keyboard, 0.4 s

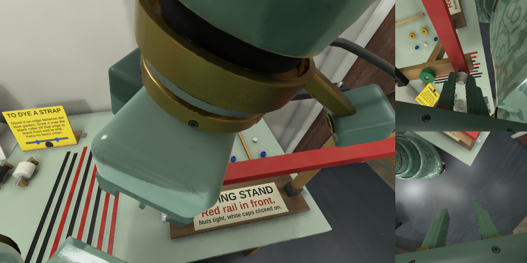R 362 170 56, 0 100 0, 60 0 80, 40. L -35 162 91, -32 94 11, -33 0 -94, 17. Base. Head 19 48. Camera 1333, 0 74 67, 100 0 0

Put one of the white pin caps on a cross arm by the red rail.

L> f8 x17
